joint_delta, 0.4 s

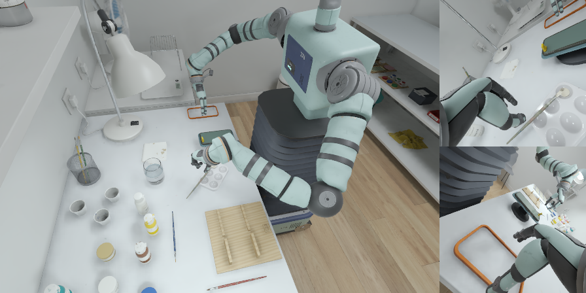R joints 33 62 -42 102 117 -70 -45, 409 -226 38, 0 3 -100, -1 100 3, 81, tips 13 -14 102, 18 91 104, 3 93 104. L joints 33 52 -33 112 74 -72 24, 478 182 83, 0 0 -100, -73 68 0, 10, tips 13 -23 104, 13 -56 105, 6 -37 62. Torso joints 228. Base. Camera 546 694 756, -17 -66 -73, -98 21 4

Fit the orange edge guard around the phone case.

R485468492461478512464500t500500500i500501499m500500500 Lt500500500i500500500m500500500 B500500500
